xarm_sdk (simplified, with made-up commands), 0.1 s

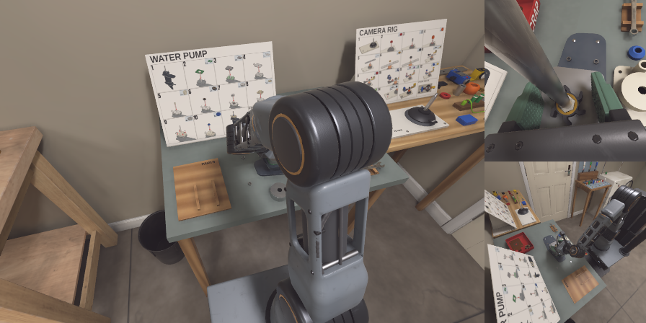R 477 -107 99, 27 -82 -50, -95 -32 1, 62. Base. Head -14 49. Camera 16 147 590, 64 -16 -75, -25 -97 0
arm.set_servo_cartesian([477.1, -106.6, 98.5, 179.4, -59.7, -71.1])
arm.set_gripper_position(558)
base.move(0.0, 0.0, 0.0)
head.move(-14.3, 48.6)

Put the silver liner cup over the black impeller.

arm.set_servo_cartesian([475.7, -102.1, 103.0, 179.4, -59.7, -71.1])
